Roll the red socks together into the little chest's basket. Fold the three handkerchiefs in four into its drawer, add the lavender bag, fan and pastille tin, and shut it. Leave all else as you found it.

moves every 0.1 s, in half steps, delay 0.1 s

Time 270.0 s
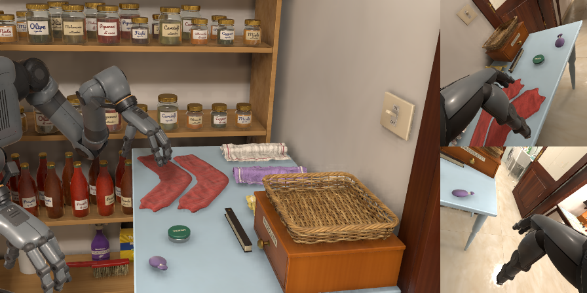C521 R424631426499600501593501463096t517487622i529606624m506607625r482607621e330636440 L455624548500600500407500537096t517513622i529394623m506393625r482393621e401640611

hold
R500496500 L500496500
R500488500e500488500 L500488500e500488500
R500474500e500474500 L500476500e497474501
R500462500e499462502 L500464500e497462501
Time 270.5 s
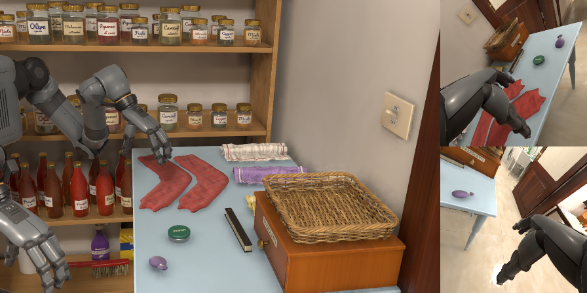C521 R424629426499600501593501463096t517487622i529606624m506607625r482607621e331635440 L455622548500600500407500537096t517513622i529394623m506393625r482393621e401639611

R499454502e500456500 L499454502e503456499
R500446500e503454497 L499446502e509454495
R500450500e503456497 L500450500e506456496
R500458500e500458500 L500456500e501458498
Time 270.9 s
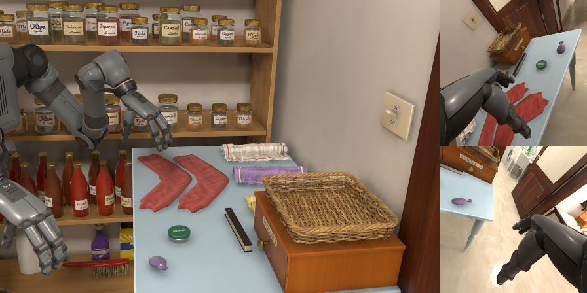C521 R424618426499600500593501463096t517487622i529606624m506607625r482607621e331626440 L455611548500600500407500537096t517513622i529394623m506393625r482393621e402630611

R500462500e497460501 L500460500e499458502
R500458500e500460500 L500458500e500458500
R500458500e500460500 L500458500e500458500
R500458500e500458500 L500458500e500458500
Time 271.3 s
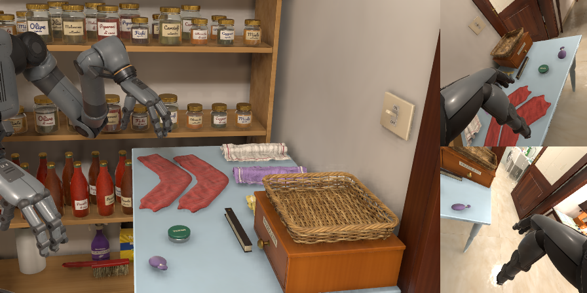C521 R424610426499600500593501463096t517487622i529606624m506607625r482607621e331617440 L455602548500600500407500537096t517513622i529394623m506393625r482393621e402621611

R500458500e500458500 L500458500e500458500
R498458499e498458499 L500460500e500458500
R498462499e497460501 L500462500e497460501
R500460500e499460502 L500458500e500458500
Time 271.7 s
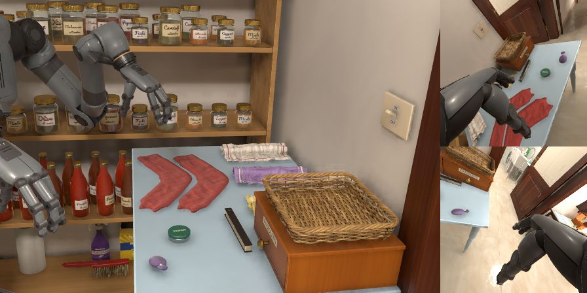C521 R424601426499600500593501463096t517487622i529606624m506607625r482607621e331608440 L455593548500600500407500537096t517513622i529394623m506393625r482393621e402612611

R499458502e502458501 L500456500e500458500
R499456502e500458500 L500458500e500458500
R500462500e497460501 L500462500e497460503
R500472500e494462504 L498472499e490462507
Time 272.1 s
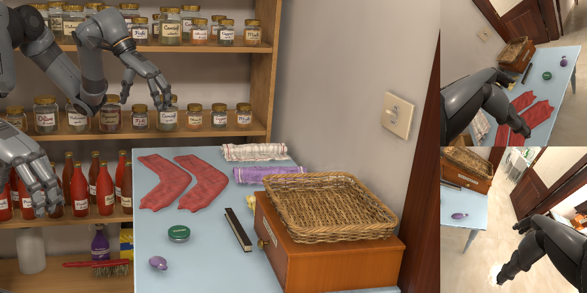C521 R424592426499600500593501463096t517487622i529606624m506607625r482607621e331599440 L455584548500600500407500537096t517513622i529394623m506393625r482393621e402603611

R500482500e495474502 L500482500e491474505
L499494502
hold
hold
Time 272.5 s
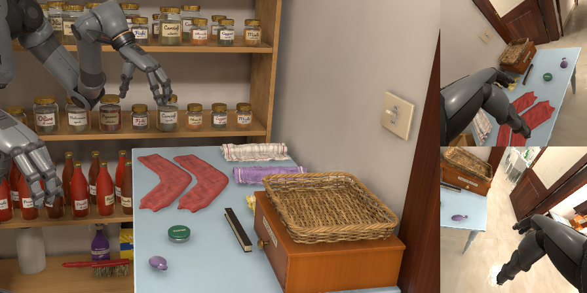C521 R424589426499600501593501463096t517487622i529606623m506607625r482607621e330593440 L455581548500600500407500537096t517513622i529394623m506393625r482393621e400597612

hold
hold
B502500498
B510500491
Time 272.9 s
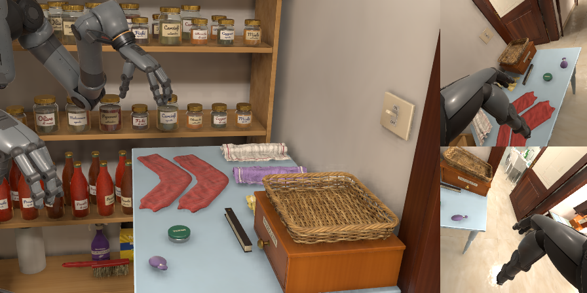C521 R424589426499600501593501463096t517487622i529606624m506607625r482607621e330593440 L455581548500600500407500537096t517513622i529394623m506393625r482393621e401597611

B524500478
R504504495 B537499465
L510506491 B548498454
L507504490 B556497448
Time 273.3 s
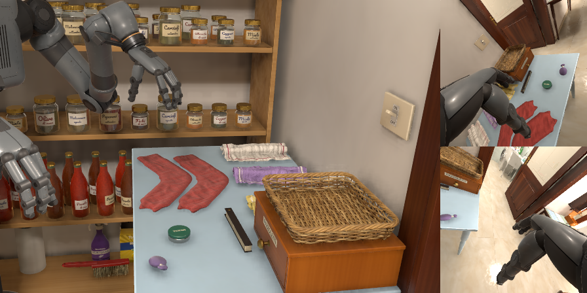C521 R425588415499600500590501456096t517487622i529606624m506607625r482607621e333593436 L465581534501600500410501543096t517513622i529394623m506393625r482393621e412598604

R500502496 B561497445
B561497446
B559497448
B552497453
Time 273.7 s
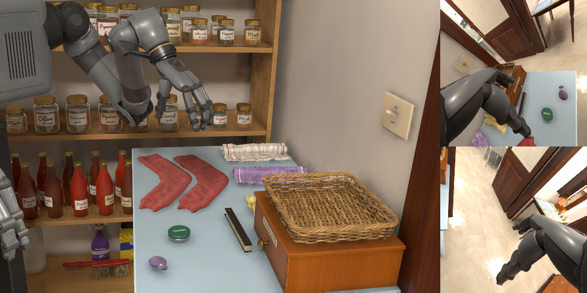C521 R426589388499600501581501442096t517487622i529606623m506607625r482607621e337594425 L485581499500600500418500558096t517513622i529394623m506393625r482393621e443597577

B543498462
B532499473
R498494505 L495496506 B517499486
L498496510 B506500498
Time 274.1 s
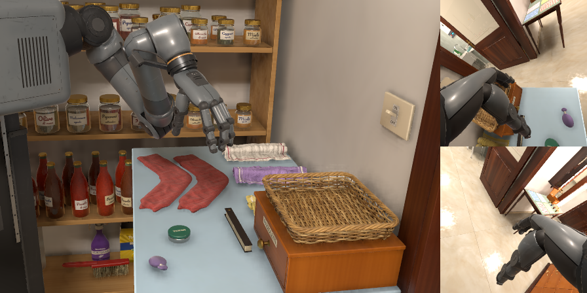C521 R424589370499600501575501433096t517487622i529606623m506607625r482607621e340594417 L495582474500600501425500566096t517513622i529394623m506393625r482393621e464597554

B500500509
R498496505 B499500520
L500500500 B499500531
R504502500 L503502499 B500500541
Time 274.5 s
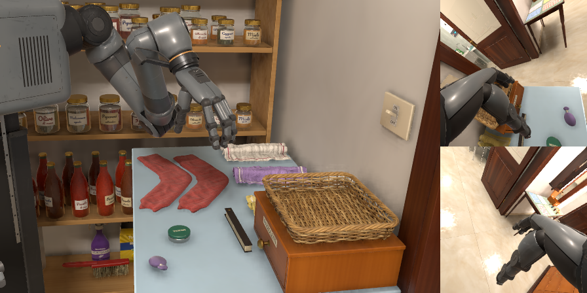C521 R429588373500600501577501436096t517487622i529606624m506607625r482607621e343593415 L496581479501600500423500563096t517513622i529394623m506393625r482393621e464597555

B500500549
R503498503 B500500557
L500498504 B500500564
B500500571
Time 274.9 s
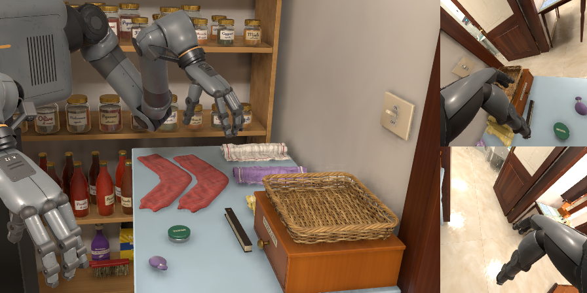C521 R451588384499600501586501449096t517487622i529606623m506607625r482607621e358593412 L500581499500600500414500551096t517513622i529394623m506393625r482393621e458598568

R502500501 B500500575
B500500580
L499500502 B500500582
B500500581
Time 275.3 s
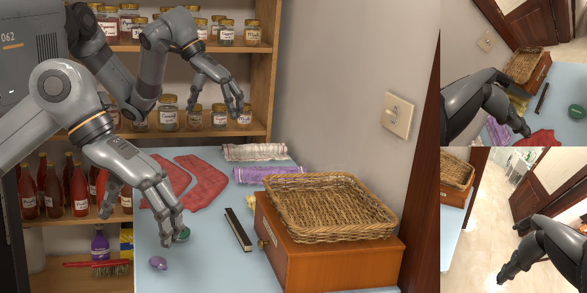C521 R479589405499600501595501469096t517487622i529606623m506607625r482607621e382593412 L501581529500600500405500530096t517513622i529394623m506393625r482393621e444597586

B500499580
B500499577
B500499573
B500499567
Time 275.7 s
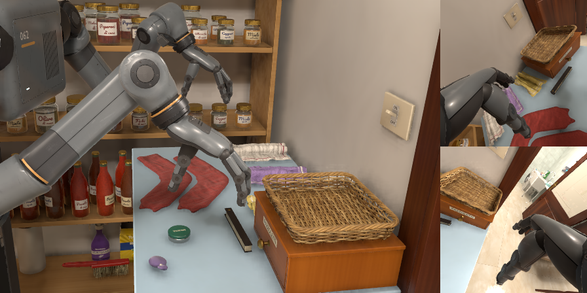C521 R500588430499600500599501490096t517487622i529606623m506607625r482607621e406593417 L496581556500600500400500509096t517513622i529394623m506393625r482393621e426598601

B500499561
B501499554
R499500497 B501499545
L501500498 B500499535
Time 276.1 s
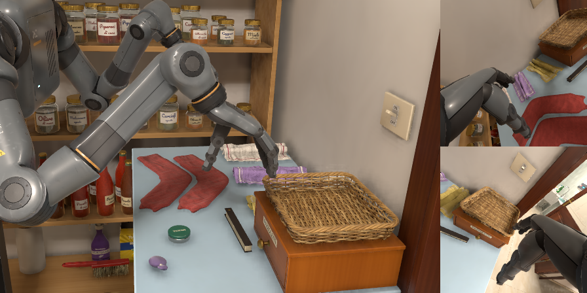C521 R515588458499600500599501510096t517487622i529606623m506607625r482607621e424593425 L485581580500600500401500489096t517513622i529394623m506393625r482393621e409598610

B500499524
L499498497 B500499513
R498500495 L502498496
hold
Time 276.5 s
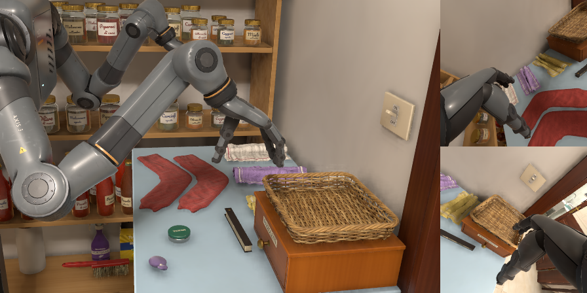C521 R518588467499600500599501517096t517487622i529606623m506607625r482607621e431593430 L481581587500600500402500483096t517513622i529394623m506393625r482393621e401598612

L501500498
hold
hold
R491506520500502500500t500501501i500499501m500498500r500498500 L500512509500498500500t500499500i500501500m500502500r500502500 B500500500
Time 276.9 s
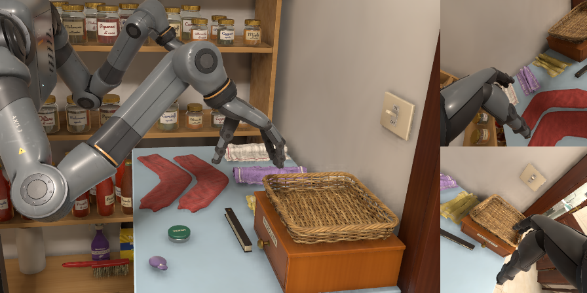C521 R518589467499600500599501516096t517487622i529606623m506607625r482607621e431593430 L482581587500600500402500483096t517513622i529394623m506393625r482393621e402597612

R482516540500504500500t500504501i500498501m500499500r500495500 L501524518500496500500t500496501i500502501m500501500r500505500
R477524557500506500500t500514504i500493503m500496501 L501534527500494500500t500485504i499508503m500505501
R474528569500506500500t500503501i499494501m500496500r500497500 L501540531500492500500t500497501i499506501m500504500r500503500
R468532582500508500500t500503501i500495501m500495500r500496500 L502546534500492500500t500497500m500505500r500504500
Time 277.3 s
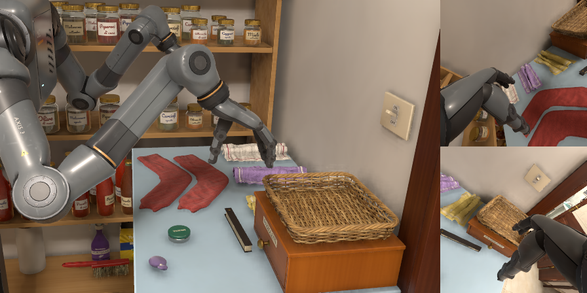C521 R515592476499600500599501513092t517495624i529602625m506604625r482602621e430595432 L482587591500600500402500479091t517505624i529399625m506396625r482398621e398599613

R464536585500508500500t500501499i500498499r500495500 L502552536500492500500t500499499i500503499m500504499r500505500
R462542590500508500500i500502499m500496500 L503556538500490500500m500504500r500505500
R461544597500508500500t500503500i500503498m500495500r500495500 L502558540500490500500t500496500i500504500m500505500r500505500
R462546599500510500500t500503500i500504498r500496500 L502562540500490500500t500497500i500503500m500505500r500504500
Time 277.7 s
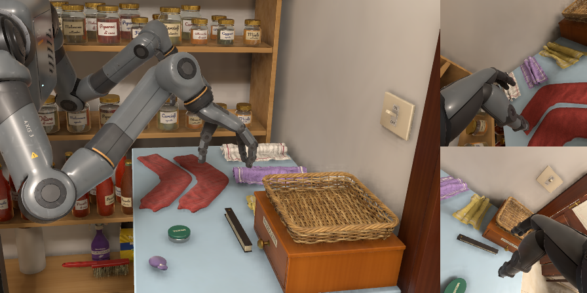C521 R507600495499600500600501507083t517497624i528594627m506599625r483597621e429600439 L482598599500600500404500473084t517503624i528404625m506401624r483403621e388600613

R464548596500510500500t500504500i500501498m500495500r500495500 L502562540500488500500t500495500i499506500m500505500r500505500
R464548591500510500500i500499498m500495500r500496500 L503560537501488498500m500505500r500504500
R466546586500510500500t500503500i501508498m500495500r500495500e500510544 L502558534501490498500t500492500i500504500m500503500r501506500
R469546578500508500500t500504500m500495500r500496500 L500556529500492500500t500482500i499510501m500506500
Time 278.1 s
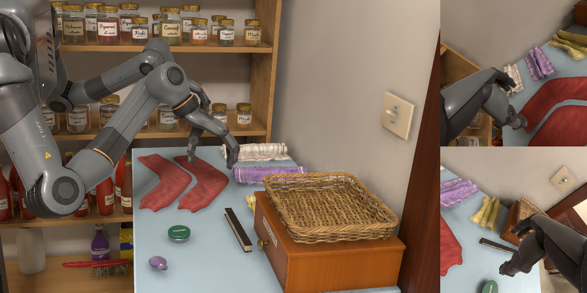C521 R499610515500600500600500499075t517501624i528593626m506593625r483592621e428603449 L483612607500600500406500465073t517498624i528410625m506408625r483408621e380602612

R475546570501508498500m500495500r500495500 L500552524498492499500t500497500i500505500m500504500r500504500
R479544561503508499500t500504500m500495500 L502548521500492500500t499500500m500505500r500503500
R483544554502506501500t500504500m500495500r500495500 L501548518500492500500t500496500i500502500r500504500
R485546548500506500500m500496500 L501546513501494498500t500486499i500506500m500504500
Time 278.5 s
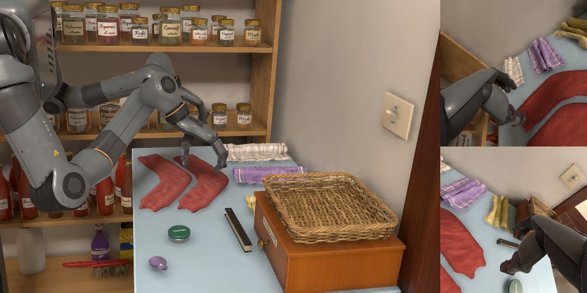C521 R494620530500600500600500492073t517505624i529603625m506587625r484586621e428605458 L483623613499600500408499460060t517491624i527415625m506413625r484413621e376602610

R485550548500508500500t499503500m500495500r500496500e510498522 L501546513501494498500t500498500i500503500m500504500r500504500
R485552548500508500500t499503500e527490512 L499546513500492500500t500499500i500503500
R488552543500508500500t500503500m500496500r500496500e525490513 L500544511500492500500t500505500m500502500
R490548537502506501500t500503500 L502542510500494500500t500500499m500501500r500503500
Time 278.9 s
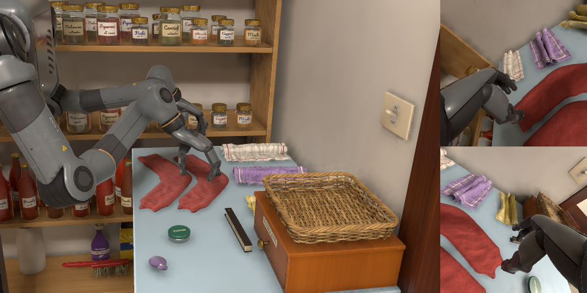C521 R491631540500600499599500487067t517509624i529603625m506582625r484582621e430605463 L483633616500600500411500455050t517484624i527420625m506417625r484417621e373603608

R489544535502506501500t500503500m500496500r500496500 L500538509500496500500t500494499i500503500m500501500r500505500
R491538529t500503500 L499532508500496500500t500499500i500502500m500505500
R495530522500504500500t500503500m500497500r500497500 L498526505t500495500i500504500m500502500
R496520514t500503500 L499516502500498500500t501488498i499508498m500505499
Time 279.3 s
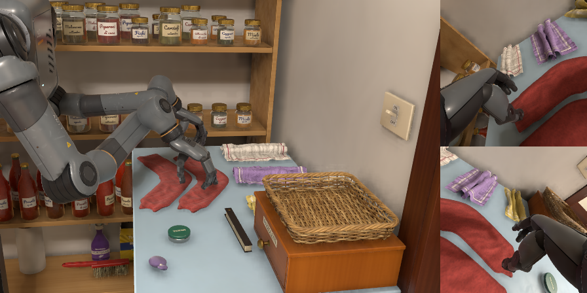C521 R489640547500600500598500483062t517512624i529603625m506578625r485578621e430605468 L483641618500600500412500452045t517482623i526422625m506420625r485422621e372604606

R498510505t500503500r500499500 L500508500t500501500i500501500m500503500
Rt500503500 Li500498500
R500500500t500501500i500499501m500499500r499507500
Rt501511498i499492502m500496499
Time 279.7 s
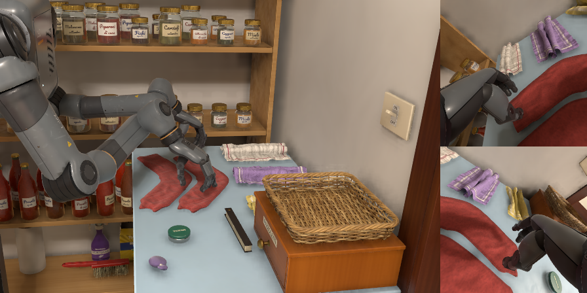C521 R489642549500600500598500482058t517515624i529603625m506577625r485577621e430605470 L483642618500600500413500451041t517481623i526424625m506423625r485422621e372604605

Rt500501500i500496500m500500499r500499500
Ri499492500m500501500
Ri499492499
Ri499491499
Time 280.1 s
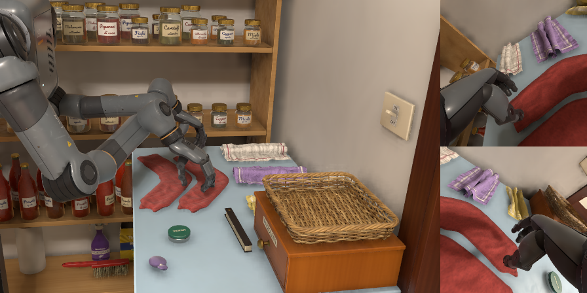C521 R489642549500600500598500482051t517518624i528594625m506576624r485578621e430605470 L483642618500600500413500451043t517483623i526423625m506423625r485422621e372604605

Ri499491499
Ri499489500
Rt500505499i500498500m500498500
Rt501518497i500494500m500495499
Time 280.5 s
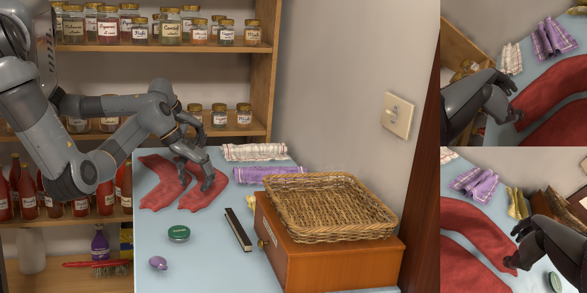C521 R489642549500600500598500482046t517517624i527582625m506577625r485577621e430605470 L483642618500600500413500451043t517483623i526423625m506423625r485422621e372604605

R500504500t500499500m500501500 L500504500
R499510502i500495500m500502500 L500510500
R499518502 L499518497
R501522503 L499522497
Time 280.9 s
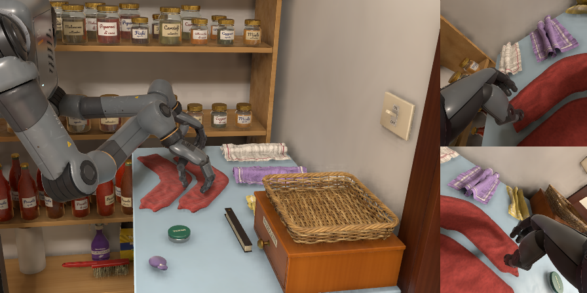C521 R489644549500600500598500482041t517519624i526578625m506576624r485577621e429605470 L483644618500600500413500451043t517483623i526423625m506423625r485422621e372605605

R502526501t500499500 L498526499
R499526502 L501526498
R499524502 L501524498
R502518501 L501518498
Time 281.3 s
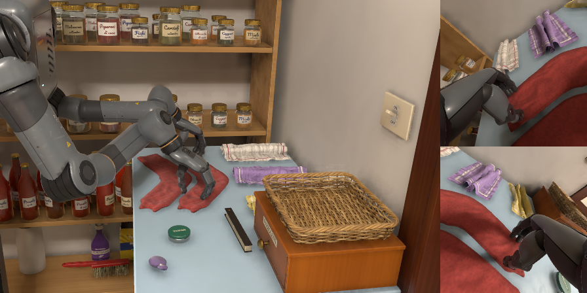C521 R489649549500600500598500482044t517517624i526577625m506577624r485577621e429605471 L483649617500600500413499451043t517483623i526423625m506423625r485422621e372605604

R500512500 L498512499
R500504500
hold
hold
hold
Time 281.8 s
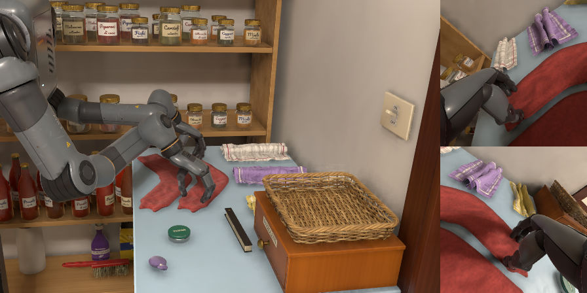C521 R489651549500600500598500482044t517517624i526577625m506577624r485577621e428605471 L483651617500600500413500451043t517483623i526423625m506423625r485422621e372605603

R500502500 L500502500
R500504500
R500504500 L500504500
R500504500 L501504498
hold
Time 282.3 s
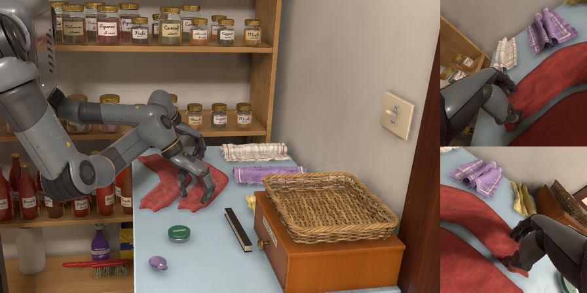C521 R489652549500600500598500482044t517517624i526577625m506577624r485577621e428605471 L483652617500600500413500451043t517483623i526423625m506423625r485422621e372605603

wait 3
R500502500 L500502500
R500504500 L500504500
R498504499 L500504500
L500506500
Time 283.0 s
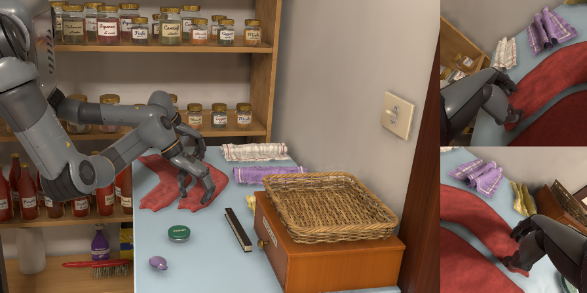C521 R489652549500600500598500482044t517517624i526577625m506577624r485577621e428605471 L483652617500600500413500451043t517483623i526423625m506423624r485422621e372605603

R500506500
Ri500499500
hold
Rt500499500
Rt500501500r500498500 L500504500500500500500r500503500
R500504500499500497500t500504500i500497500m500499500r501494500 L500504500501500498500t500495500i500502500m500501500r501506500
R500504500500500496500t501509499i500495500m500498500e504498495 L498504499502500496500t501491499i500504500m500502500
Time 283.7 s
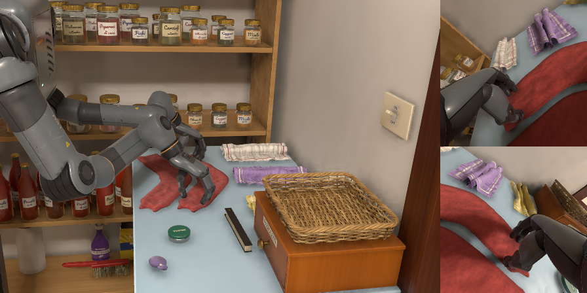C521 R489652549500600500598500482043t517517624i526577625m506577624r485577621e428605471 L483652617501600500413501451043t517483623i526424625m506424624r485423621e371605603

Rt501512498i500494499m500497499e506498496 Lt501490499i500505500m500503500r500504500
R501504498t501509499m500497500r500497500 Lr500503500
R500504500498500499500t500503500r500497500 Lt500497500i500503500m500503500r500503500
R500502500i500499500 L499502502t500500501r500503500
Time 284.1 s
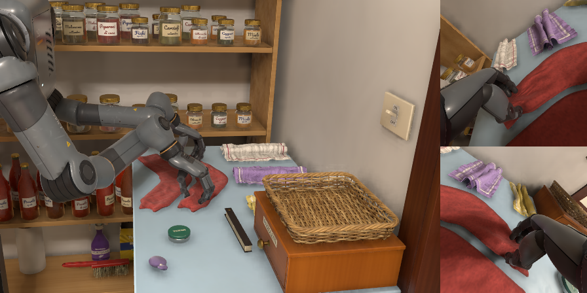C521 R489652549502600500598498482030t517526622i526571624m506574624r485571621e429605470 L483652617503600501413503451031t517474623i526428625m506426624r485429621e370606602

Rt500498500i500500501r500499500 L499502502t500502501i500501500m500501500r500501500
Rt499495501m500498500r500502500 Lt499504501m500501500r500498500
Rt500500501m500499500r500499500
Rt500505500i500497500m500498500r500498500 Lt499505500
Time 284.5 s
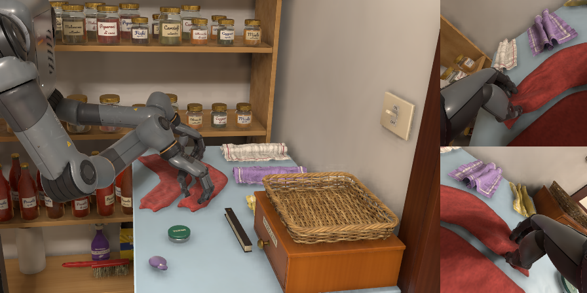C521 R489652549503600499598497482029t517526623i526571625m506572624r485570621e429605470 L483652617502600501413503451029t517475623i526429625m506428624r485430621e371606602

Rt500507499i500496499m500498500r500497500 Lt499505500
Rt500508499i500496499m500497500r500497500 Lt500501500i500502500m500502500r500502500
Rt501508498i500495499m500497499r500497500 Lt500495500m500501500r500505500
Rt500504500i500497500m500498500 Lt501484497i499507498m500503499
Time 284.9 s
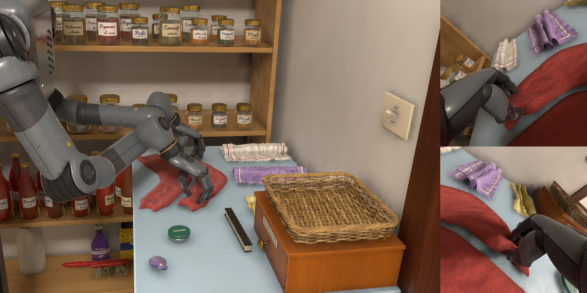C521 R489652549503600499598497482020t517532622i525567624m506570624r486567621e429605470 L483652617502600501413502451031t517478623i526430625m506429624r485430621e371606602

Rt500500501i500499500r500498500 Lt502475493i499512497m500506498
Rt500499500i500499500m500498500r500498500 Lt503473491i499515496m500508498r500502500
Rt500502500i500497500m500497500r500497500 Li499512497m500507499r500503500
Rt500503499 Lt502488495i499509497m500506499r500504500
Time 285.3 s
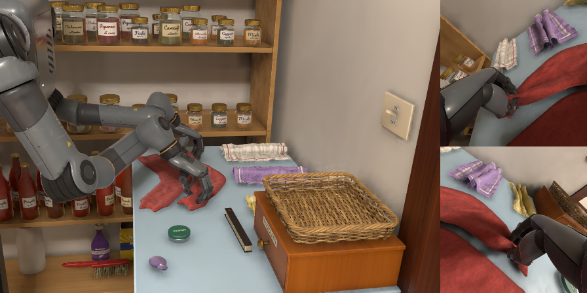C521 R489652549503600499598497482015t517535622i525565624m506568624r486564621e429605470 L483653617502600501413502451001t518456618i525440622m506436622r486434621e370606602

Rt501510497i500494498m500496499 Lt501490496i499509497r500504500
Rt502516494i499490497m500494498r500498500 Lt502488495i499511497m500505499r500504500
Rt502519492i499488496m500493498 Lr500503500
Rt502516493i499490497m500494499 Lt502486494i499513496m500506499r500503500
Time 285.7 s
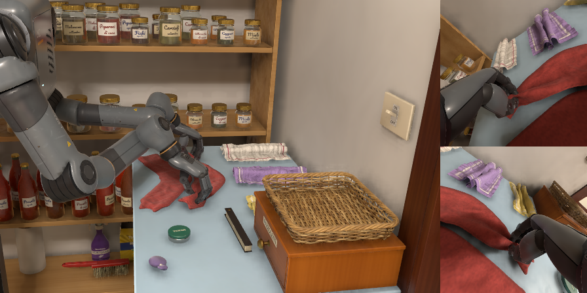C521 R489653549503600499598497482001t518544620i525560623m506563623r486561621e429605470 L483653617502600501413502451000t518455619i525440623m506438623r486439621e370606602

Rt502517492i499488496m500494499r500498500 Lt502483493i499514495m500507498r500503500
Rt503518491i499487495m500494498 Lt502483492
Rt503519491i499486495m500494498r500498500 Lt502482492i499516495m500507498r500502500
Rm500493498r500498500 Li499516494r500502500
Ri499485495 Lt503481491i499516494m500508497
Rt503520490r500498500 Li499517493m500508497r500502500
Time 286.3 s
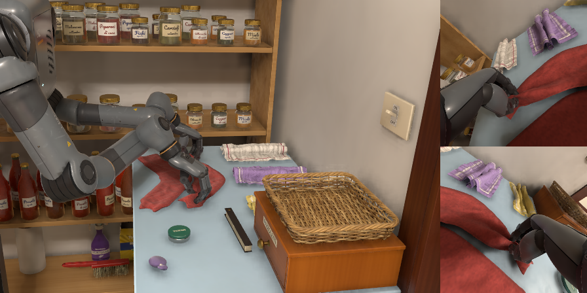C521 R489652549503600499598497482000t518544620i525560623m506560623r486558621e429605470 L483652617502600501413503451000t518455620i525441624m506440624r487443621e370605602

Ri499484494m500493497 Lt503480490
Rt503521490 Lm500508497
Rm500492497r500499500
hold
Rt503522489r500499500
Ri499483494
hold
Rr500499500 Lm500509496
R500500500m500492497 L500500500
R500492500 L500492500r500501500
R500480500 L500480500e500496511
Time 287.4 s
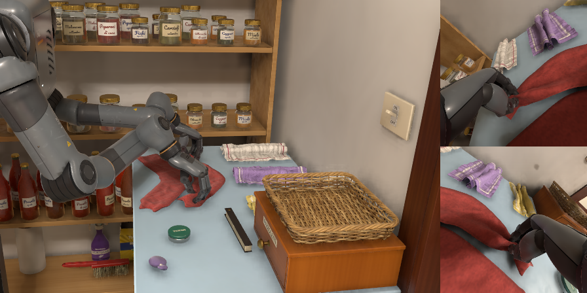C521 R489652549503600499598497482000t518544621i525559624m506560624r487555621e429605470 L483652617502600501413502451000t518455620i525440624m506440624r487445621e370606602

R498468499i499483493m500491497 L500468500
R498462499t503523489 L497460501
R498460499 L497458501
R497462501t503524488r500499500 L496462500
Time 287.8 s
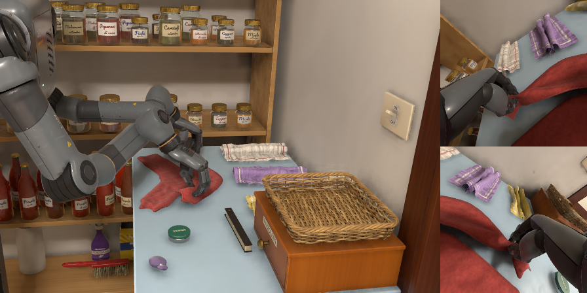C521 R489646549503600499598497482000t518544621i525559624m506559624r487555621e429605470 L483646617502600501413503451000t518455620i525440624m506441624r487446621e370605604

R496472500i499482493m500491496 L496472500
R494480499 L494480499
R487490499 L487490499
R478498499 L478496499500498500500
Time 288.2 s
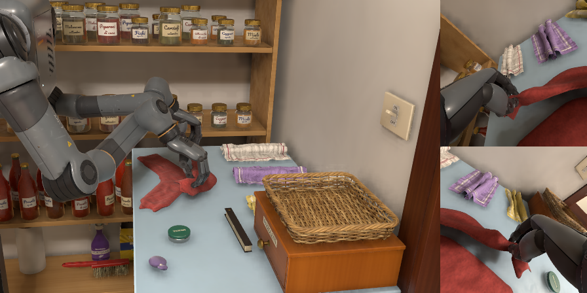C521 R488640549503600499598497482000t518544621i525559625m506559625r487554621e429605471 L482640617502600501413502451000t518455620i525440624m506441624r487446621e370604605

R468500499500498500500r500499500 L464500497
R459500499500496500500e487506485 L451500496500496500500
R451500498500496500500e485506485 L442500494500496500500
R446500498500496500500 L438500492500496500500
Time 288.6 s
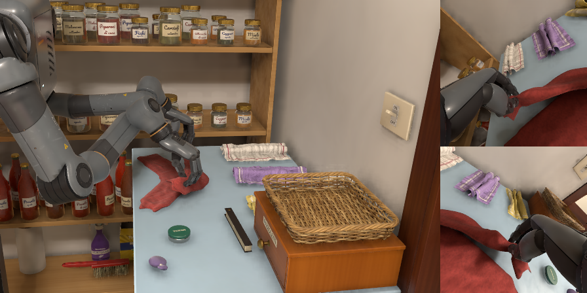C521 R482640549503600500599497483000t518544621i525559625m506559625r487553621e427606469 L475640617502600501414503450000t518455620i525440624m506441624r487446621e362603604

R446500498500496500500 L439500495500496500500
R449502497 L443500496500496500500
R458500497500498500500 L453500497
R466502498499498502500 L463500494
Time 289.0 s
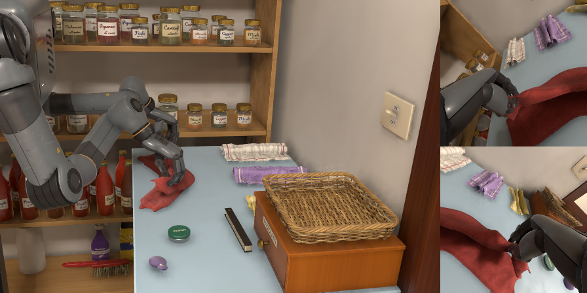C521 R470640549503600500599497486000t518544621i525559625m506559625r487553621e422608466 L462640616503600501415503447000t518455620i525440624m506441624r487446621e350600600

R477506498 L474504495
R481510498 L480510496
R486516498 L486518498499498502500
R488520497 L487522499e488494497
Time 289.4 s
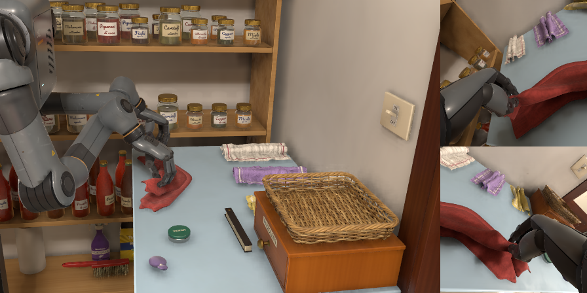C521 R465641548502600500599498486000t518544621i525559625m506559625r487553621e419609465 L455641615503600501415503447000t518455620i525440624m506441624r487446621e343598598

R491520496 L490520498500500500500e489494500
R495518498 L495516498
R496510498
hold
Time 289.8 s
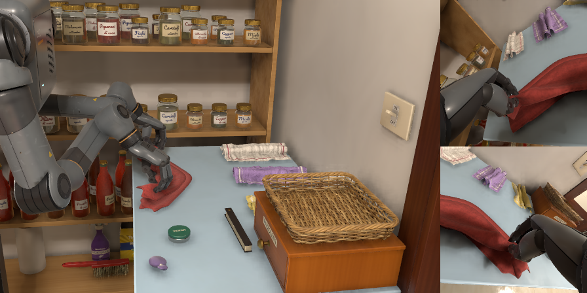C521 R462645548502600500599498486000t518544621i525559625m506559625r487553621e417609464 L453645614502600501415503447000t518455620i525440624m506441624r487446621e341597597

R500500500 L500502500
hold
hold
hold
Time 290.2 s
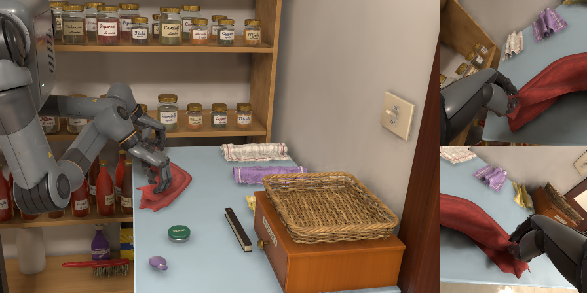C521 R462645548502600500599498486000t518544621i525559625m506559625r487553621e417609464 L453645614502600501415503447000t518455620i525440624m506441624r487446621e341597597

R500506500 L500504500
R502510501 L500510500
R502516501 L500516500
R502518501e506498496 L502518501
R501518498 L503518499
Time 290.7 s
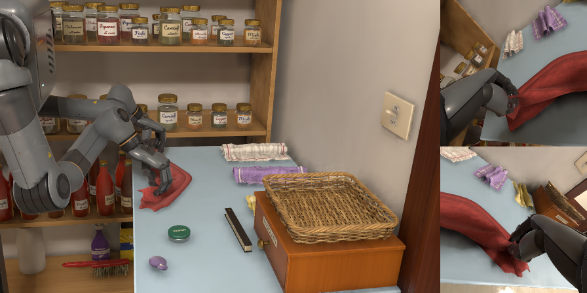C521 R463647548502600500599498486000t518544621i525559625m506559625r487553621e417609464 L453647614502600501415502447000t518455620i525440624m506441624r487446621e341597596

R503518499 L503518499
R500514500 L500512500
R500508500 L500508500t503482492i499516494m500508497
R500506500t502517493i499486495m500492497r500501500 L500506500t502485494i499514495m500506498
